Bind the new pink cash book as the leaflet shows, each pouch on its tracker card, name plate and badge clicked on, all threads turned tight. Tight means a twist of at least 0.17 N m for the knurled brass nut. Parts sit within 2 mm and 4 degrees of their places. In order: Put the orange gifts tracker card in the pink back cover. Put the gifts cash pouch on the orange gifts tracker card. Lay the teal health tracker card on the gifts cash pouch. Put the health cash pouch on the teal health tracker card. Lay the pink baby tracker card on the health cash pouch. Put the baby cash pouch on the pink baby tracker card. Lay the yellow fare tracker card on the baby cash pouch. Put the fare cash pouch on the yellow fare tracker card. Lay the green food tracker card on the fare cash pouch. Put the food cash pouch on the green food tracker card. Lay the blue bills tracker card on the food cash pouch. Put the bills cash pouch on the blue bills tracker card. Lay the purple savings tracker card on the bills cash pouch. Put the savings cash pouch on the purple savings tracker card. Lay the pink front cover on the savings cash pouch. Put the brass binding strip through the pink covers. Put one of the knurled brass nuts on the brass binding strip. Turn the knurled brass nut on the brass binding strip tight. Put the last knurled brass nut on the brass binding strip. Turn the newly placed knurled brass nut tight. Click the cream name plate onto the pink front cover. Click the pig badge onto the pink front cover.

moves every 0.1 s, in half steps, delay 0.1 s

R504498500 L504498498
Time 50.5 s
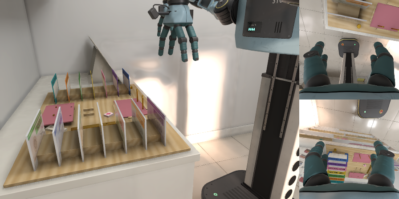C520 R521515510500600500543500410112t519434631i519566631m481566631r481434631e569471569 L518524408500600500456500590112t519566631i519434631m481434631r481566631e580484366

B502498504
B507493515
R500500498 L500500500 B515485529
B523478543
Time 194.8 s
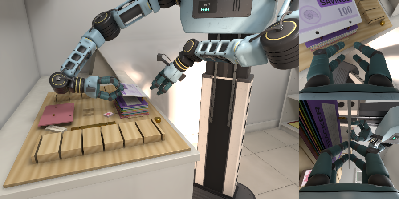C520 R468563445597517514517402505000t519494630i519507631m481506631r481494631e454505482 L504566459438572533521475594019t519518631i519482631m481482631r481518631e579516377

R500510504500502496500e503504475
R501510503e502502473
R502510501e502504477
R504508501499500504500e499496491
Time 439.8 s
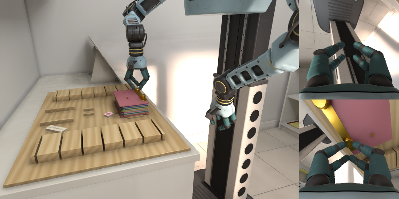C520 R485567470502600506406500533014t518485629i519515629m481506626r481494626e479492540 L567598438512588545438471573019t519518631i519482631m481482631r481518631e581504355

R518504487500644500500i500495499
R516504485500644500500
R511504482500644500500
R507504481500646498500
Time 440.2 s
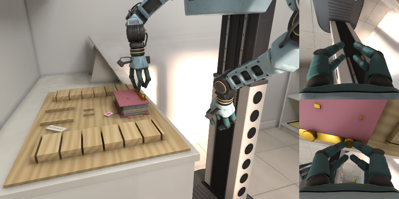C520 R487567468506600503461500592016t518484630i519516630m481509628r481491628e483496541 L567598438512588545438471573019t519518631i519482631m481482631r481518631e581504355

R503504479498646498500
R499504480498646498500
R493504481500640500500
R492504485500622500500
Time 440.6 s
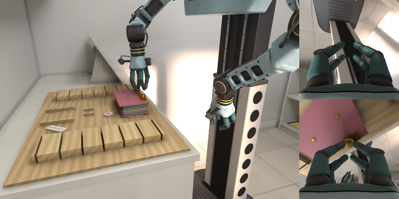C520 R487567464506600496551500586016t518484630i519516630m481510628r481490628e488501542 L567598438512588545438471573019t519518631i519482631m481482631r481518631e581504355

R492504489500596500500
R495504495500560500500
hold
hold
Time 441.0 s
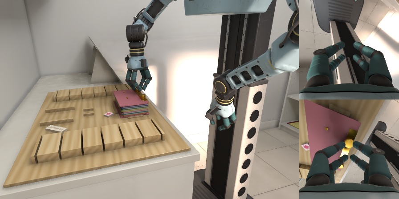C520 R486567463504600495582500558016t518484630i519516630m481510628r481490628e490504541 L567598438512588545438471573019t519518631i519482631m481482631r481518631e581504355

R500504500498502500500
hold
hold
hold
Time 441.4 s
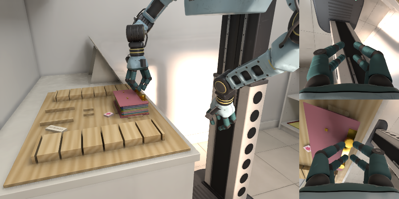C520 R486567462503600495583500556016t518484630i519516630m481510628r481490628e490504541 L567598438512588545438471573019t519518631i519482631m481482631r481518631e581504355

R500500500500500500500
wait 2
Ri499495498
R502500502500500500500i499494498
Ri499494498
Ri499494498m500499500r500501500
Ri499494498
Ri499494498
Rt501504499i499494498
Ri498494498
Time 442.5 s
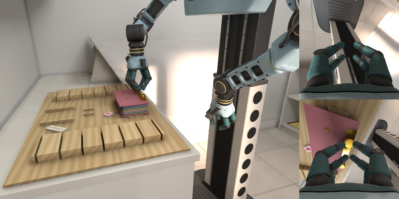C520 R486566463503600495583500555015t518484630i519515630m481509628r481491628e490504541 L567598438512588545438471573019t519518631i519482631m481482631r481518631e581504355

Ri498494499
Rt500503499i499496499
Rt500501500i500498500
Rt500499500i500501500m500501500r500499500
Rt500497500i500503500m500503500r500497500
Rt500495500i500505500m500506500r500494500
Ri500505500
Rt500497500
R502498500m500507501r500494501
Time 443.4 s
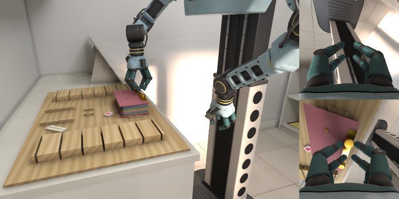C520 R486567463503600495583500555025t518479630i519520630m481514628r481486628e490504541 L567598438512588545438471573019t519518631i519482631m481482631r481518631e581504355

Rt500499501i500502501m500507502r500493502
R502504500t500499501i500502501m500507502r500493502
R502510500498498500500t500499501m500505502r500495502
Rt500499500r500496501
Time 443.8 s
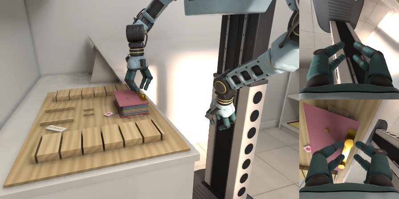C520 R486567463503600495583500555029t518478631i519522631m481520630r481480630e490504541 L567598438512588545438471573019t519518631i519482631m481482631r481518631e581504355

Ri500501500m500502501
hold
Rm500501500
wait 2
Rt500504500i500496500m500495500r500504500
hold
Rt500504500i500496500
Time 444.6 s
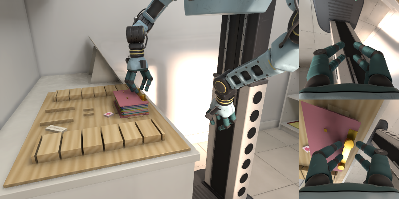C520 R486568462503600494583501556029t518477631i519523631m481523631r481477631e491504541 L567598438512588545438471573019t519518631i519482631m481482631r481518631e581504355

Rt500504500i500496500m500495500r500504500
Rt500502500i500496500m500495500r500504500
Rt500499500i500501500
Ri500501500m500495500r500504500
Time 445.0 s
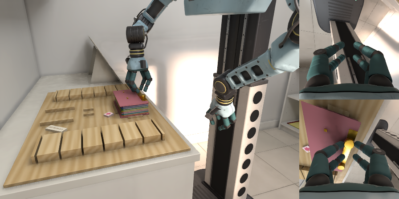C520 R486568462503600494583501556022t518481631i519519631m481516631r481482631e491504541 L567598438512588545438471573019t519518631i519482631m481482631r481518631e581504355

Rm500495500r500504501
Rm500495500
Rm500495500r500504500
Rm500495500r500505500
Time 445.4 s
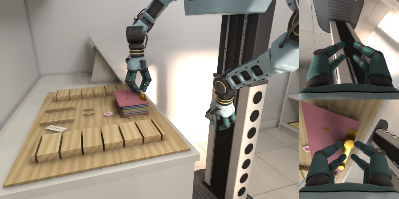C520 R486568462503600494583501556024t518480631i519520631m481511631r481486631e491504541 L567598438512588545438471573019t519518631i519482631m481482631r481518631e581504355

Rm500495500r500506500
Rm500496500r500505500
Rr500505500
Rt500506498i500490497m500492496r500509496
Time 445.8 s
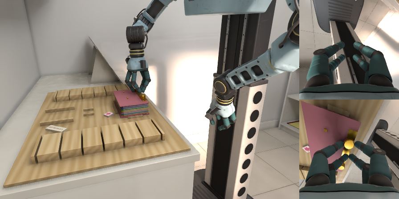C520 R486568462503600494583501556024t518480631i519520631m481506631r481492632e491504541 L567598438512588545438471573019t519518631i519482631m481482631r481518631e581504355

Rt500522491i500468484m500471480r500530480
Rt500501500i500498500m500497499r500504499
Rt500515494i500476489m500476486r500524486
Rt500528484i500459471m500461466r500540466
Rt500536476i500450457m500454450r500547450
R502500500500502500500r500546450
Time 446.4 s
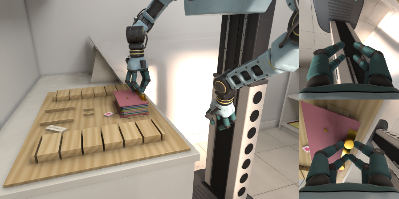C520 R486568462503600494583500556018t518483630i519517630m481504630r481495631e491504541 L567598438512588545438471573019t519518631i519482631m481482631r481518631e581504355

R500498500500508500500t500534478
R500498500500516500500
R498498500500524500500
R498498500500528502500
